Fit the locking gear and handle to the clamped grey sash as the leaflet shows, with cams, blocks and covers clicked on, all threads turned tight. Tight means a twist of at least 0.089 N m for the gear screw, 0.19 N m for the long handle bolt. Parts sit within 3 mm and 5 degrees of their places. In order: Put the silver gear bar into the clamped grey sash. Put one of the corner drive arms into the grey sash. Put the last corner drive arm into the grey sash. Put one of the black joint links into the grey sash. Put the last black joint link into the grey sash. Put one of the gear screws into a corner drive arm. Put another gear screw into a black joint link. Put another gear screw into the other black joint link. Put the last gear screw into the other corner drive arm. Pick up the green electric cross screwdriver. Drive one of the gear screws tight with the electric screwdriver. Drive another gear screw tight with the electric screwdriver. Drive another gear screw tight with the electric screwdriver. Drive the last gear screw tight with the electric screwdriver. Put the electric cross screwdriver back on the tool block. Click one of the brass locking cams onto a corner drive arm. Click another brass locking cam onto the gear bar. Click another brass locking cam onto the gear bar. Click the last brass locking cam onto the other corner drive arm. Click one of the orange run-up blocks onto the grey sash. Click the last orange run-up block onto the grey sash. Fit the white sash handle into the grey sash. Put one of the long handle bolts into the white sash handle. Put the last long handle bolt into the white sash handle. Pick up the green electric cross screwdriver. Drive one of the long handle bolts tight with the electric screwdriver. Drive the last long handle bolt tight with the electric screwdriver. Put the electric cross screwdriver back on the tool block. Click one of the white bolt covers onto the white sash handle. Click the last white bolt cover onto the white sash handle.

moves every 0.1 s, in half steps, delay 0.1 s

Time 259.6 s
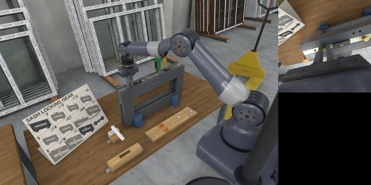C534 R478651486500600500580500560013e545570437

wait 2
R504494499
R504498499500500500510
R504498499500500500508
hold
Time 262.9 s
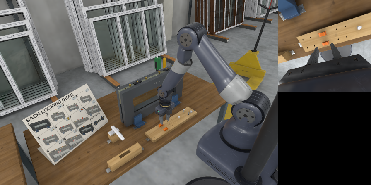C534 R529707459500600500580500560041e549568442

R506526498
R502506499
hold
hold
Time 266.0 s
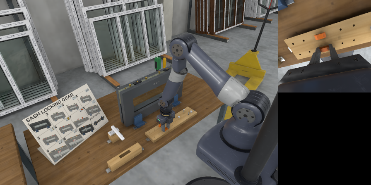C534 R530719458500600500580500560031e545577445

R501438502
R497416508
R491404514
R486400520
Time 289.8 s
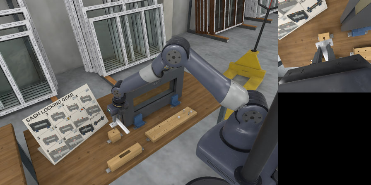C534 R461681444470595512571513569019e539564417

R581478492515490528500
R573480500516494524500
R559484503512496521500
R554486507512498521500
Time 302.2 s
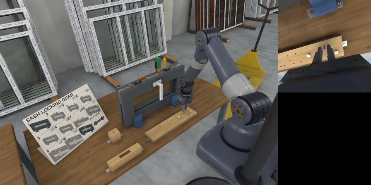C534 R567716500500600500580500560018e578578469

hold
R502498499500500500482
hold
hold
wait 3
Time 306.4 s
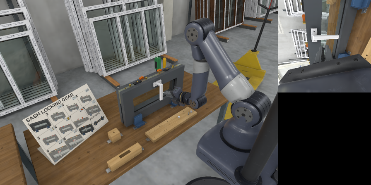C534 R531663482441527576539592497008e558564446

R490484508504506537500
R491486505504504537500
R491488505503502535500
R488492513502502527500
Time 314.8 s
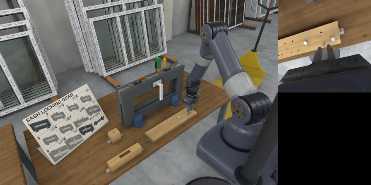C534 R573709491500600500580500560019e582570464

hold
hold
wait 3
R502508499
R502518499
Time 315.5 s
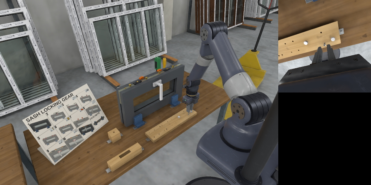C534 R573710491500600500580500560019e582571465

R502522499
R500520500
R500516500
R500512500
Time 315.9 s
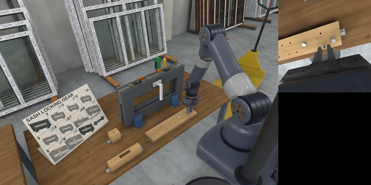C534 R573714491500600500580500560019e581575467

R502506499
R502502499
hold
R500500500500500500481
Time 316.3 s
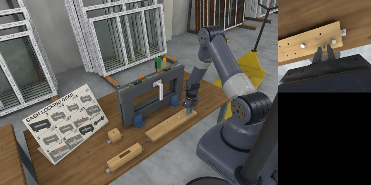C534 R573716491500600500580500560019e581575468

hold
hold
hold
hold
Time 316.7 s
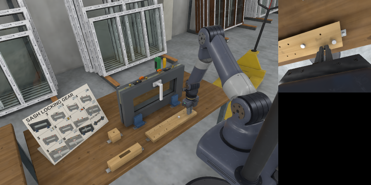C534 R573716491500600500580500560008e581576468

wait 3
R501472497
R501446497503500501500
R500450500510492503500
R499470503517484504500
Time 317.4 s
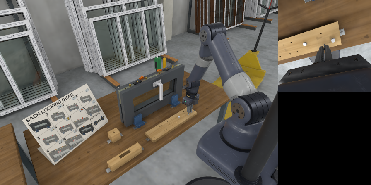C534 R573709491500600502579499561008e583568463

R498480505521478505500
R496484506526476505500
R495484504527476504500
R495482504527476504500
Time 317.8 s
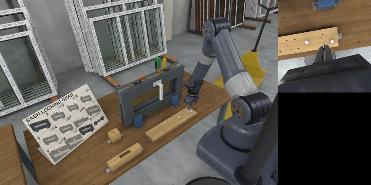C534 R572704493495598518568491572008e583564460

R494482502527474503500
R494482502527476503500
R495480504528478500500
R495478504528476500500
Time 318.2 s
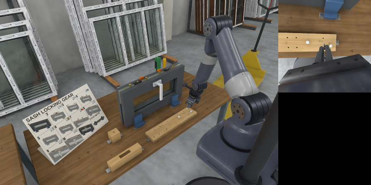C534 R571700493488592536554476580008e583562458

R494478502528476500500
R494480502528478500500
R494480502529478497500
R494478502528478496500
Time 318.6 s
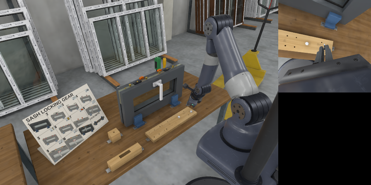C534 R570696494480583553539458582008e583562458

R492478501528478496500
R491476499531478497500
R489474500531480497500
R487474499530480495500
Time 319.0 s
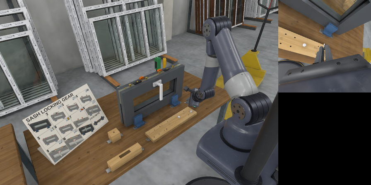C534 R568690494473570566524439575008e582565460

R480472499530480495500
R477470496531480497500
R473466496531480497500
R468464495531480497500
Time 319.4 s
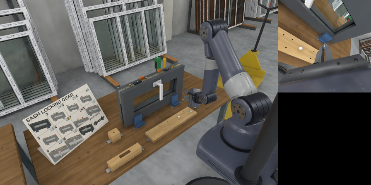C534 R563684494465555576511422561008e579568462

R464462495531482497500
R459458494532482499500
R455456494532482500500
R455456494532482500500
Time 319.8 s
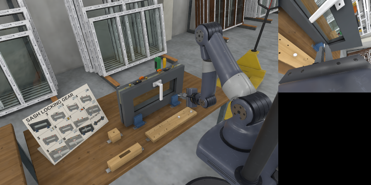C534 R554675493455537581502409542008e573571462

R452454493532482500500
R450452493533484502500
R453454495534486504500
R457460499534488504500
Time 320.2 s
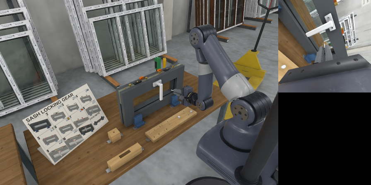C534 R543665491444516581499402518008e567573460

R463472510527490503500
R467482521519494504500
R471492530510498503500
R472498534
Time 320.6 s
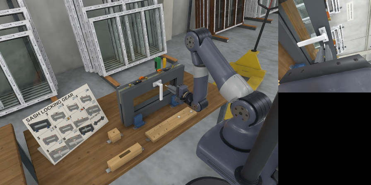C534 R535660494439500579500400500008e564576460

R485498521
hold
hold
hold
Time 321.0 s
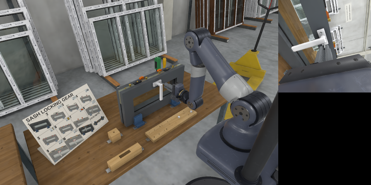C534 R532660498439500579500400500008e563575460

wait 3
R496498506
R489498511
R491498510
R496498506
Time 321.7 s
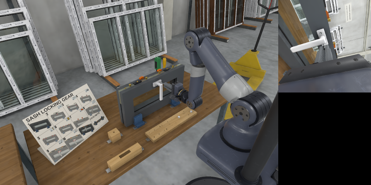C534 R530660500439500579500400500008e563575459

R498498505
R498498505
hold
R500500500
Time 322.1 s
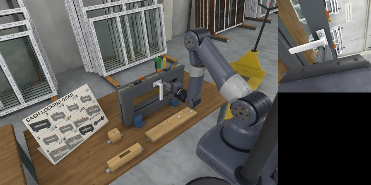C534 R530660501439500579500400500008e563575459

hold
hold
R498498505
R492500514
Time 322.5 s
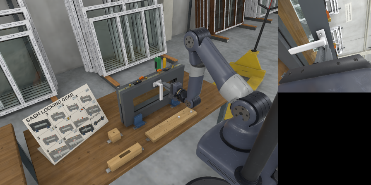C534 R529660502439500579500400500008e563575459

R489500517
R489498515
R490498513
R494498511
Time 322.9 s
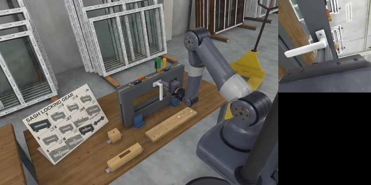C534 R526660505439500579500400500008e563575459

R497500508
R498500505
R499498503
hold
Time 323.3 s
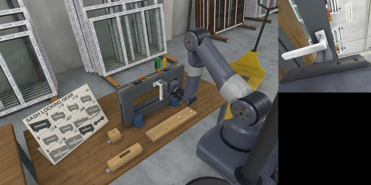C534 R525660507439500579500400500008e563575459

hold
R503498501500500500510
R503498501500500500508
hold
hold
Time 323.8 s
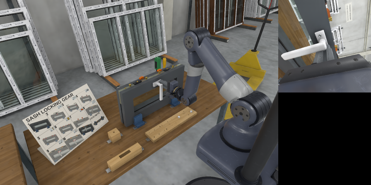C534 R525660507439500579500400500016e563575459

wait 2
R519498476
R534498455
R534500459496500500500
R523500472491500499500
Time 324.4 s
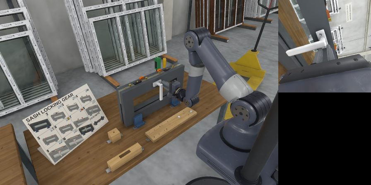C534 R530660501439501579500400501016e564574459

R516498485481502501500
R512496493471504503500
R512490498467506502500
R511484500465508503500
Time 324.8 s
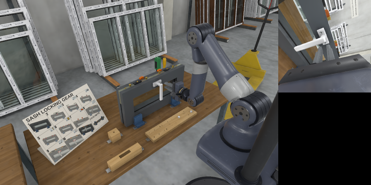C534 R533659498441513579501402517016e567565453

R511478502465510505500
R512474504466510507500
R512468508467512508500
R511462511469514510540
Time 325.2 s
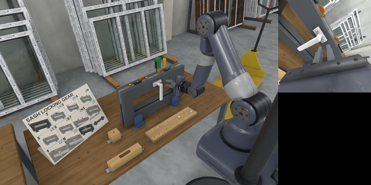C534 R535654499445532578507410542016e576550441

R506458515470516512540
R502456521470516512540
R496460523472516511537
R489460528472518511500
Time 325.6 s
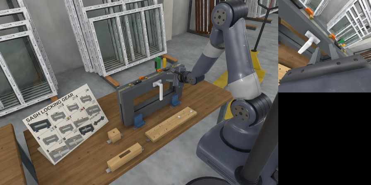C534 R536645504451544575521422560041e584541428

R483464532470518512500
R477468535470516512500
R473474536471516509500
R469480536471516507500
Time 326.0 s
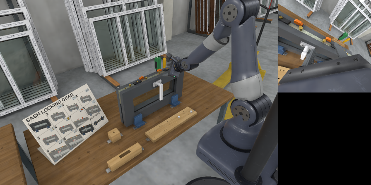C534 R531638511456557570536440571064e586539424

R463488538469516508500
R459494539470518505500
R457500538469518503500
R454506537469518503500
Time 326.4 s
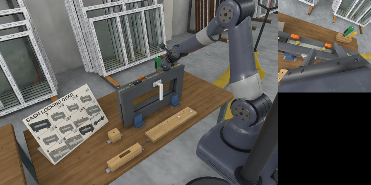C534 R522635520462570560548459578064e581542429

R454514535471518503500
R453520533470518501500
R452526531470518499500
R452532527471518498500
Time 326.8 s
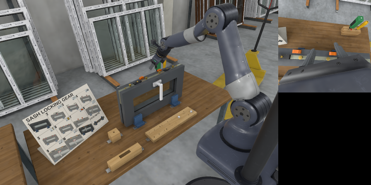C534 R512639527469582547559478577064e572551440

R455538522471518496500
R458542518473518496500
R461548515473520496500
R466550511474520495500
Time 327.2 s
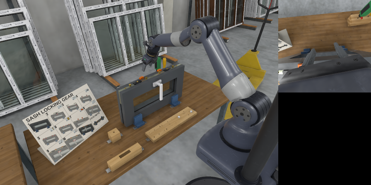C534 R501649532477592531570493571064e562567451

R473542508481516495500
R482532503485510495500
R492516501493506498500
hold
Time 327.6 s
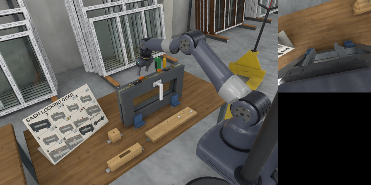C534 R496658534484597520577500564064e556579457

hold
hold
hold
B503495500
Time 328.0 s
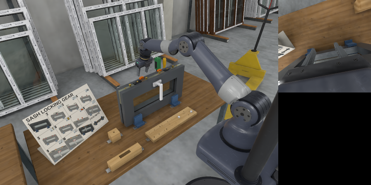C534 R496658534484597520577500563064e556579457

B507487501
B512477501
B516468501
B520461502
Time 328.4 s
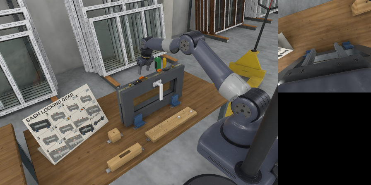C534 R500658543484597520577500564064e560579466

B523455502
B526450502
B528445502
B530442503
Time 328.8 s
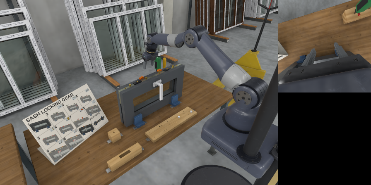C534 R509658564483597520577500564064e571579488

B531442503
B530442502
B529443502
B528447502
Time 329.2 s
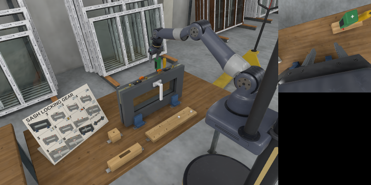C534 R521658590483597520576500565064e582579514

B526452502
B522457502
B518464502
B514472501
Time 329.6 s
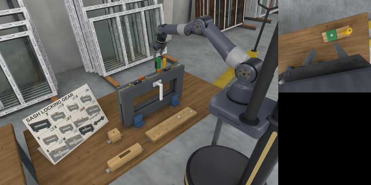C534 R529658609483597520576500565064e591579534

B510480501
B505490501
hold
hold
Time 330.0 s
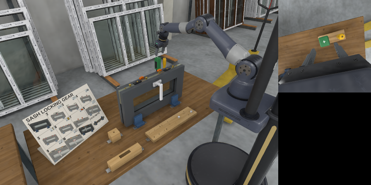C534 R532658615483597520576500565064e594579539

hold
hold
hold
hold
R498508494
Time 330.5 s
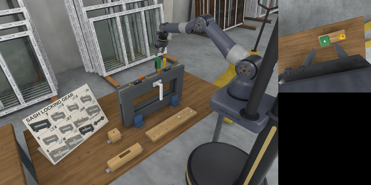C534 R531658614483597520576500565064e593579539

R495518491
R494520496
R497516499
hold
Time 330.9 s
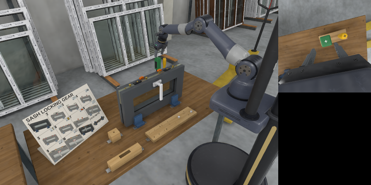C534 R530662614483597520576500565064e592581539

R502502499500498500500
hold
hold
hold
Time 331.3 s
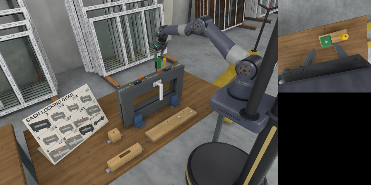C534 R530663614483597520575500566064e592581539

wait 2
R503528507498502501492
R504558516498504501500
R499580520
R493584520
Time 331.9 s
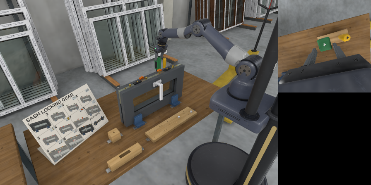C534 R530674617483597519576501565056e590589543

R492572514
R493552509
R496524506
hold
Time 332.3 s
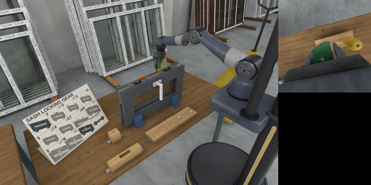C534 R528686619483597519576501565056e588600546

hold
R501496497501502502460
R501498497500502500460
R502498499500500500460
